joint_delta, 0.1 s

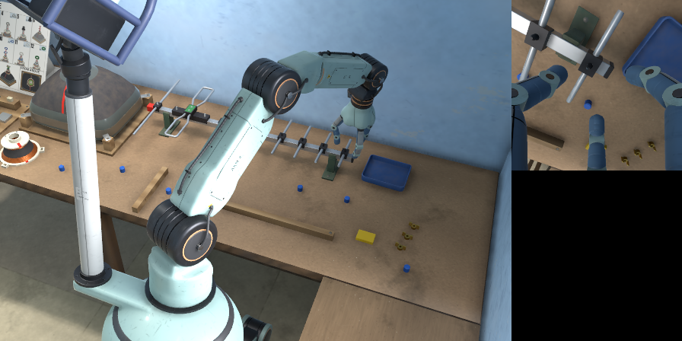R joints 27 32 70 10 68 60, 531 -242 852, 2 7 -100, 0 -100 -7, 65, tips 0 -41 151, 35 20 150, -35 20 150. Torso joints 110. Base. Camera -751 -471 1915, 68 28 -68, 38 -92 0

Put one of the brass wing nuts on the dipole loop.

R500500500500500500578t500459496i536521496m464521496 B500500500
